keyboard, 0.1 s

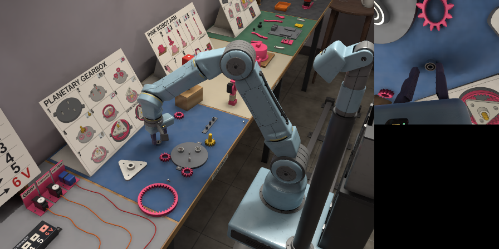R -128 876 1000, 0 100 -1, -77 -1 -64, 36. Base. Camera 900, -1 62 78, 100 1 0

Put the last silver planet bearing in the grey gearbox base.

> f2
